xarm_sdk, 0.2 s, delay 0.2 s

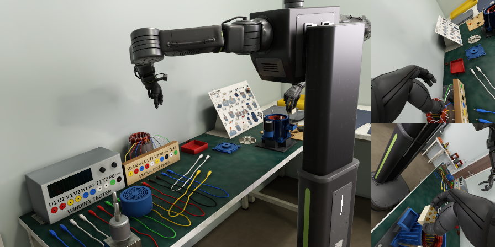R 294 -309 209, 18 4 -98, -23 97 0, 35, tips 12 14 105, 20 62 105, 5 62 105, -8 35 48, -18 35 43. L 512 319 323, 0 0 -100, -75 66 0, 44, tips 13 -11 105, 20 -68 105, 5 -68 105, -8 -34 55, -18 -33 50. Base. Camera -664 909 627, 81 -50 -29, -54 -84 -8
right.set_servo_cartesian([294.2, -308.9, 208.6, 179.9, 10.7, -166.7])
right.set_gripper_position(370)
right.move_thumb(12.4, 14.5, 104.5)
right.move_index(19.8, 62.1, 105.3)
right.move_middle(5.5, 62.4, 105.2)
right.move_ring(-8.4, 34.6, 47.8)
right.move_little(-18.4, 34.9, 43.4)
left.set_servo_cartesian([511.5, 318.7, 323.3, 179.8, 0.2, -131.3])
left.set_gripper_position(469)
left.move_thumb(12.8, -10.8, 104.5)
left.move_index(19.9, -67.6, 105.3)
left.move_middle(5.3, -68.1, 105.2)
left.move_ring(-8.0, -33.6, 55.2)
left.move_little(-17.6, -32.7, 49.8)
base.move(0.0, 0.0, 0.0)

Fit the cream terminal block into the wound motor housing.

right.set_servo_cartesian([292.0, -307.9, 157.1, 180.3, 10.9, -165.3])
right.set_gripper_position(215)
right.move_thumb(13.5, 29.9, 101.4)
right.move_index(18.9, 53.6, 103.6)
right.move_middle(5.2, 54.9, 103.3)
right.move_ring(-8.4, 34.7, 47.5)
right.move_little(-17.9, 34.2, 44.0)
left.set_servo_cartesian([511.7, 318.7, 323.2, 179.8, 0.2, -131.3])
left.set_gripper_position(468)
left.move_thumb(12.7, -10.5, 104.6)
left.move_middle(6.0, -67.5, 105.0)
left.move_ring(-8.0, -33.8, 54.8)
left.move_little(-18.0, -33.1, 49.2)
base.move(-0.1, -0.1, 0.0)
